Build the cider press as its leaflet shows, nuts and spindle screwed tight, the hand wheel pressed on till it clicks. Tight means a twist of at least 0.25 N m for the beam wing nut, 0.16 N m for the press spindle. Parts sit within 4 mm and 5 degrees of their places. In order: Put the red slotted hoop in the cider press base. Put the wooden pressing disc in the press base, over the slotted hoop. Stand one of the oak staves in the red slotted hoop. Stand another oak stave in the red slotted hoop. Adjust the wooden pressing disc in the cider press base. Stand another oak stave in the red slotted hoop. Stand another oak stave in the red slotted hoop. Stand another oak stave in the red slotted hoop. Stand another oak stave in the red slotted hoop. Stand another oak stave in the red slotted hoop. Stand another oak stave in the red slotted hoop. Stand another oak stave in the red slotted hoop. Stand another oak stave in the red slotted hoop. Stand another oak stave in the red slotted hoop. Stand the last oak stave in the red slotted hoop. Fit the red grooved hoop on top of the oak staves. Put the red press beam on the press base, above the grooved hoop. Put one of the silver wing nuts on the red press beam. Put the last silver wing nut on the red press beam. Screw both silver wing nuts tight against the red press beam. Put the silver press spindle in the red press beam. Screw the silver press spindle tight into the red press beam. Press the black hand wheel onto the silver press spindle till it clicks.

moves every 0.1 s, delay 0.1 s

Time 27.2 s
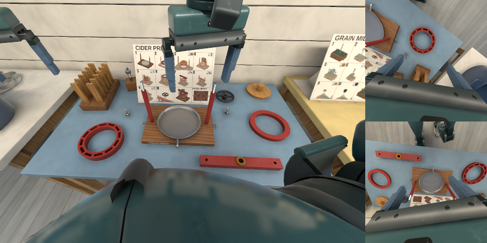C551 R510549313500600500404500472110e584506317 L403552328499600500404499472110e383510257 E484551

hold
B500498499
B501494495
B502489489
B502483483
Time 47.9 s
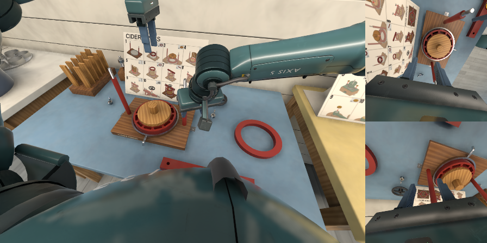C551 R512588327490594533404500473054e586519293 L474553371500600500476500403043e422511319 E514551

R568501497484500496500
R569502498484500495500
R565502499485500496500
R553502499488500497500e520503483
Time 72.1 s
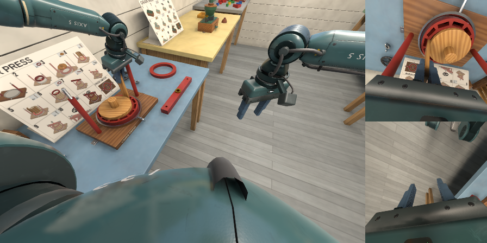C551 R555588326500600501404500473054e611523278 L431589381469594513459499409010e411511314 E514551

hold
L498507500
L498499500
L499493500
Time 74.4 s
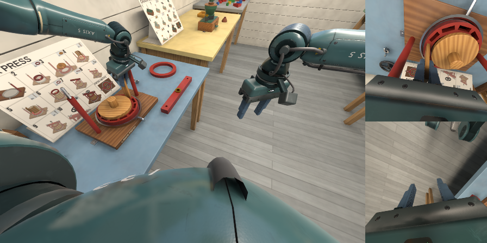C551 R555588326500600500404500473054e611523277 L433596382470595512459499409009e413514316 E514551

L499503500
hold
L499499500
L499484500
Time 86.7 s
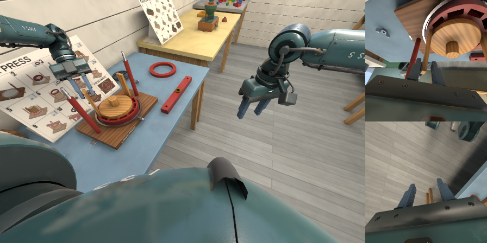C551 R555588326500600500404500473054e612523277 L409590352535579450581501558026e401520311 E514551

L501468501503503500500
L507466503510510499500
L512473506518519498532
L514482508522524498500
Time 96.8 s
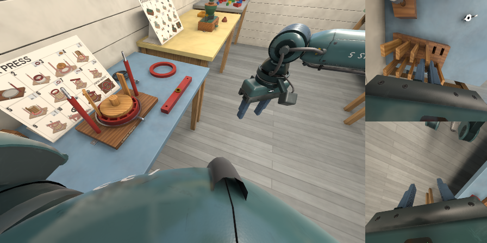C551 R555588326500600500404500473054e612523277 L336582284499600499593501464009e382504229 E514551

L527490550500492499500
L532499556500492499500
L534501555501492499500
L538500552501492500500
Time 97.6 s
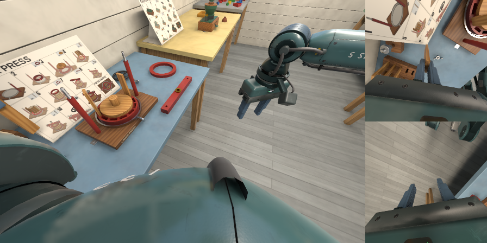C551 R555588326500600500404500473054e612523277 L364574326499600499599501486009e380501255 E514551

L547500543500492499500
L547499543501492500500
L546499543501492500500
L546499543501491499500
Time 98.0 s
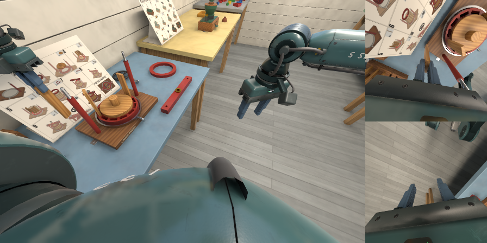C551 R555588326500600500404500473054e612523277 L385575345499600499600501498009e382503272 E514551

L543501541501492499500
L529510528501495500500
L514518513501498500500
L504514505
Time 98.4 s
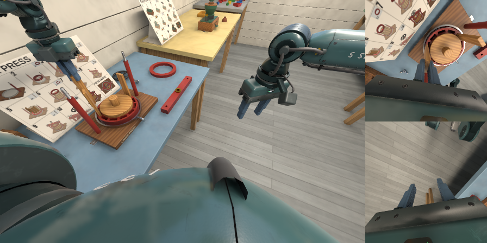C551 R555588326500600500404500473054e611523277 L402577361499600499600501509009e391502290 E514551

hold
L499501500
L499500500
hold
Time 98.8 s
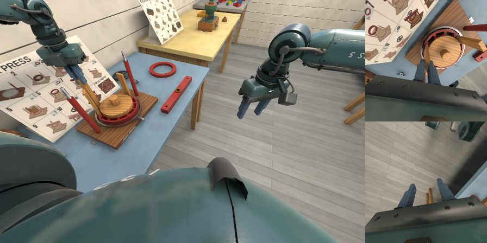C551 R555588326500600500404500473054e612523277 L403580362500600500600500509009e392503291 E514551

hold
L500500500
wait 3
L501503499
L502507499
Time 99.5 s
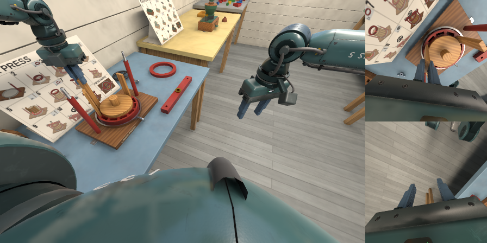C551 R555588326500600500404500473054e612523277 L403581362500600500600500509009e392503292 E514551

L501511499
L500513499
L500514500
L500514500
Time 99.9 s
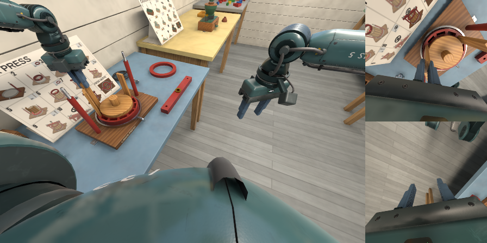C551 R555588326500600500404500473054e612523277 L404586362500600500600500509009e392504292 E514551

L500509500
hold
hold
L499501500500500500517
hold
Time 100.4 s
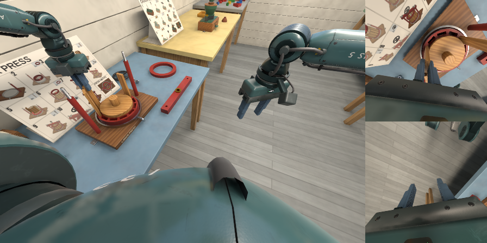C551 R555588326500600500404500473054e612523277 L404588362500600500600500509009e392505293 E514551

hold
L500497500
L501484500
L498471497
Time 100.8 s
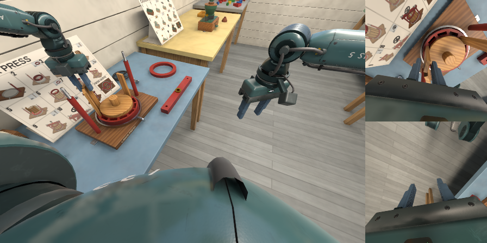C551 R555588326500600500404500473054e612523277 L403588362500600500600500509026e392505293 E514551

L486469486500502500500
L473475473500505500500
L463489463500507500500
L459501459499508500500e477508457
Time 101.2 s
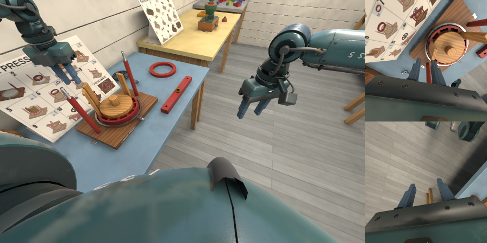C551 R555588326500600500404500473054e612523277 L397576356500600500600500506026e387502284 E514551

L458507457499508500500e483504458
L457507457499507501500
L456507457499508501500
L456507457499508501500
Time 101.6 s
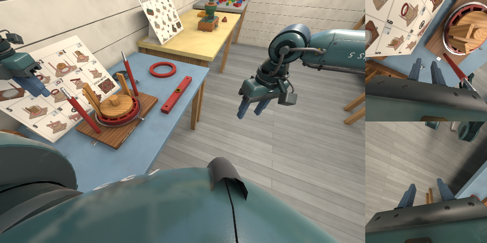C551 R555588326500600500404500473054e612523277 L379577338500600500600500495026e379505265 E514551

L456506456499507501500
L456506456499507501500
L456506457500508501500
L455506457500508501500
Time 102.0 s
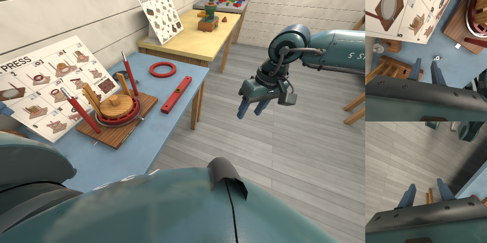C551 R555588326500600500404500473054e612523277 L361580319499600499599500483026e379503250 E514551

L456506457499507500500
L456505458499507500500
L457505459499508501500
L459505460500508501500
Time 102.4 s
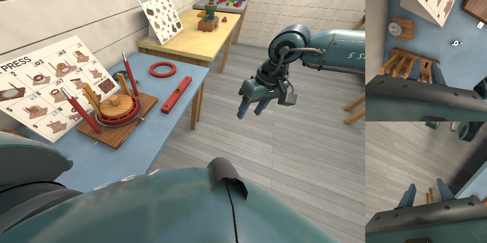C551 R555588326500600500404500473054e612523277 L344583302500600499597500474026e379504240 E514551

L468505468500506501500
L478503478499504501500
L489501490
L496501497
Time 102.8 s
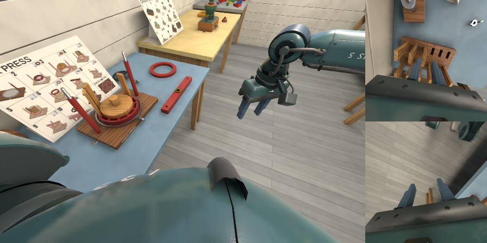C551 R555588326500600500404500473054e612523277 L328585286499600499593500464026e378508235 E514551

hold
L500500500
hold
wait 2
L500510500
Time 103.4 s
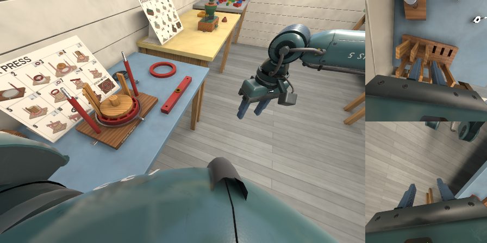C551 R555588326500600500404500473054e612523277 L327585285499600498593501463026e378508236 E514551

L500520500
L500523500
L500518500
L500510500
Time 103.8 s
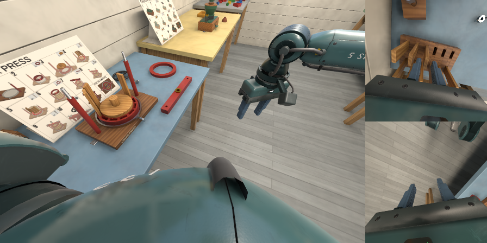C551 R555588326500600500404500473054e612523277 L326591285499600498593500463026e377510236 E514551

hold
L500500500
L500500500500500500474
hold
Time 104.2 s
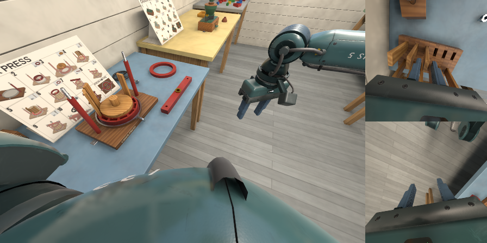C551 R555588326500600500404500473054e612523277 L326594285499600498593501463026e376511237 E514551

hold
hold
hold
hold
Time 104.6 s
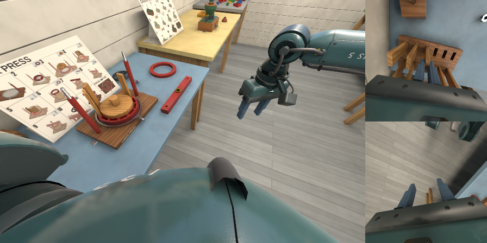C551 R555588326500600500404500473054e612523277 L326594285499600498593500463009e376511237 E514551

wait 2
L500483500
L500465500
L502450502
L504443507
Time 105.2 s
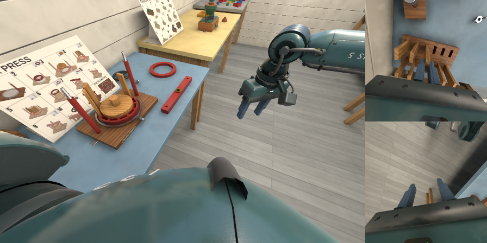C551 R555588326500600500404500473054e612523277 L327584285499600498593501463009e378508236 E514551

L511444519
L518453532500501499500
L525469544
L529485552500501500500
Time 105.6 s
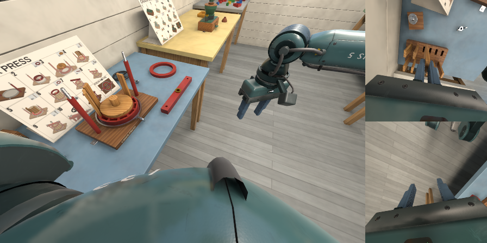C551 R555588326500600500404500473054e611523277 L332562295499600498593500463009e381501239 E514551

L531495556501501500500
L532499556501501500500
L532501556
L532501556501501499500
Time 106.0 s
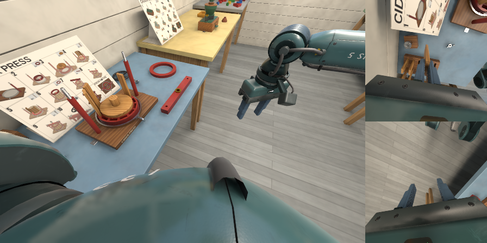C551 R555588326500600500404500473054e612523277 L346559320498600498592501461009e381499252 E514551

L532501556501501499500
L534502554501501500500
L538505551501501500500
L542508548501501500500
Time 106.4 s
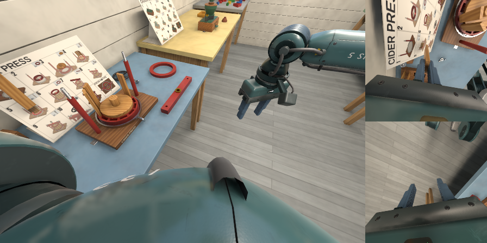C551 R555588326500600500404500473054e612523277 L361560343498600498592501460009e383501270 E514551

L546511542
L550514537501501500500
L552517532
L554519529
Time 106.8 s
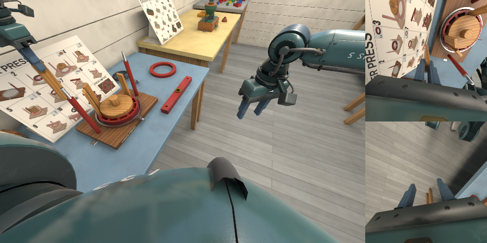C551 R555588326500600500404500473054e612523277 L381565361498600499591501458009e390501286 E514551

L554520527501501499500
L551521524
L534523515
L515523507
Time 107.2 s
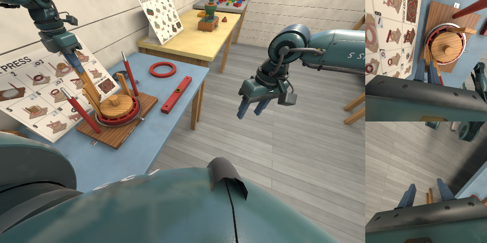C551 R555588326500600500404500473054e611523277 L403575372499600499590501457009e400500298 E514551

L504516502501500500500
L501506501
hold
L500500500
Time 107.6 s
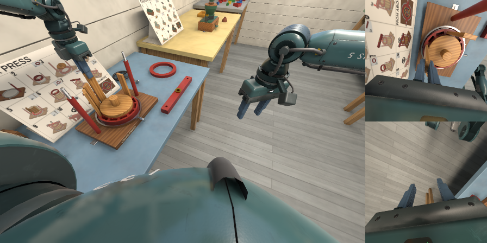C551 R555588326500600500404500473054e612523277 L405580373499600500590501457009e402502301 E514551

hold
L499500500
hold
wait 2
L501503499
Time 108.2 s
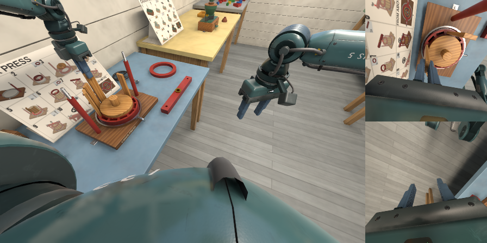C551 R555588326500600500404500473054e612523277 L405580373499600500590501457009e402502301 E514551

L501507499
L500511499
L500513499
L500515500
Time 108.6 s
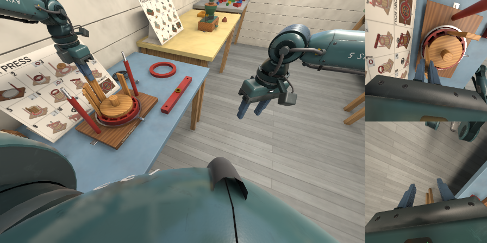C551 R555588326500600500404500473054e612523277 L406584372499600500590501457009e401503302 E514551

L500514500
L500509500
hold
hold
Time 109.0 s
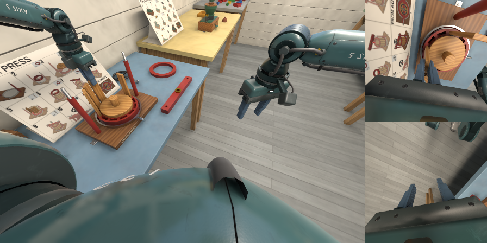C551 R555588326500600500404500473054e612523277 L406588372499600500590501457009e401505303 E514551

L500500500500500500517
hold
hold
L500496500
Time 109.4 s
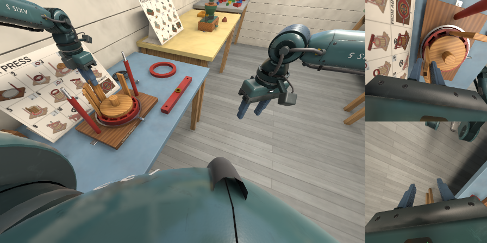C551 R555588326500600500404500473054e612523277 L406588372499600500590501457026e401505303 E514551

L499482500
L496468497
L482469483
L466479467
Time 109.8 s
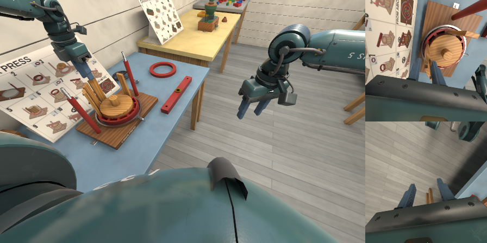C551 R555588326500600500404500473054e611523277 L404579371499600500590501457026e401502301 E514551

L456493458499499500500e471496458
L453502455499499500500
L453506454499499500500
L453507454
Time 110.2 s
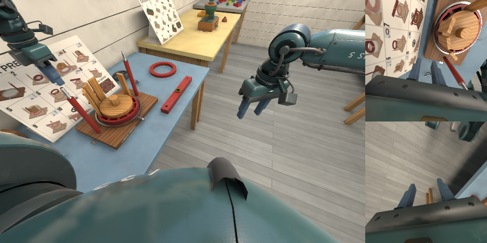C551 R555588326500600500404500473054e612523277 L385576353499600500591501458026e389500283 E514551

L452508454499499500500e486501461
L451507454
L450506454499499501500
L451506454
